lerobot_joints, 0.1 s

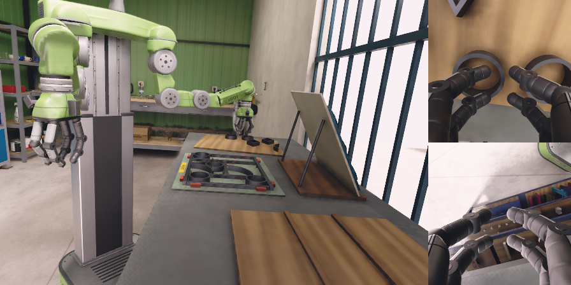R joints 23 8 89 18 117 152 -24, 522 -383 126, 0 0 -100, -47 88 0, 17, tips 18 -16 147, 18 17 147, -18 16 146, -18 -16 146. L joints 72 11 67 33 56 -142 28, 234 677 51, 0 0 -100, -71 -70 0, 19, tips 18 18 147, 18 -18 147, -18 -18 146, -18 18 146. Torso joints 673. Base. Camera 1175 -576 314, -67 71 -21, 72 69 7
{"right_j1.pos": 22.9, "right_j2.pos": 7.5, "right_j3.pos": 88.8, "right_j4.pos": 17.7, "right_j5.pos": 117.0, "right_j6.pos": 151.5, "right_j7.pos": -23.8, "right_grip.pos": 14, "right_thumb_x.pos": 18.4, "right_thumb_y.pos": -16.4, "right_thumb_z.pos": 146.6, "right_index_x.pos": 18.4, "right_index_y.pos": 16.6, "right_index_z.pos": 146.8, "right_middle_x.pos": -18.4, "right_middle_y.pos": 16.5, "right_middle_z.pos": 146.4, "right_ring_x.pos": -18.4, "right_ring_y.pos": -16.4, "right_ring_z.pos": 146.5, "left_j1.pos": 72.5, "left_j2.pos": 10.8, "left_j3.pos": 66.5, "left_j4.pos": 32.7, "left_j5.pos": 55.9, "left_j6.pos": -142.1, "left_j7.pos": 28.0, "left_grip.pos": 15, "left_thumb_x.pos": 18.5, "left_thumb_y.pos": 17.7, "left_thumb_z.pos": 146.8, "left_index_x.pos": 18.4, "left_index_y.pos": -17.6, "left_index_z.pos": 146.6, "left_middle_x.pos": -18.4, "left_middle_y.pos": -18.1, "left_middle_z.pos": 146.3, "left_ring_x.pos": -18.4, "left_ring_y.pos": 17.7, "left_ring_z.pos": 146.3, "t1.pos": 673.3, "forward.pos": 0.0, "left.pos": 0.0, "turn_left.pos": 0.0}

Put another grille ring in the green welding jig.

{"right_j1.pos": 22.9, "right_j2.pos": 7.5, "right_j3.pos": 88.8, "right_j4.pos": 17.7, "right_j5.pos": 117.0, "right_j6.pos": 151.5, "right_j7.pos": -23.8, "right_grip.pos": 13, "right_thumb_x.pos": 18.4, "right_thumb_y.pos": -16.5, "right_thumb_z.pos": 146.6, "right_index_x.pos": 18.4, "right_index_y.pos": 16.9, "right_index_z.pos": 147.1, "right_middle_x.pos": -18.4, "right_middle_y.pos": 16.1, "right_middle_z.pos": 146.6, "right_ring_x.pos": -18.4, "right_ring_y.pos": -16.7, "right_ring_z.pos": 146.5, "left_j1.pos": 72.4, "left_j2.pos": 11.3, "left_j3.pos": 65.6, "left_j4.pos": 32.8, "left_j5.pos": 55.5, "left_j6.pos": -141.6, "left_j7.pos": 27.2, "left_grip.pos": 16, "left_thumb_x.pos": 18.4, "left_thumb_y.pos": 17.5, "left_thumb_z.pos": 146.5, "left_index_x.pos": 18.4, "left_index_y.pos": -17.9, "left_index_z.pos": 146.7, "left_middle_x.pos": -18.4, "left_middle_y.pos": -17.8, "left_middle_z.pos": 146.4, "left_ring_x.pos": -18.4, "left_ring_y.pos": 17.3, "left_ring_z.pos": 146.5, "t1.pos": 673.3, "forward.pos": 0.0, "left.pos": 0.0, "turn_left.pos": 0.0}
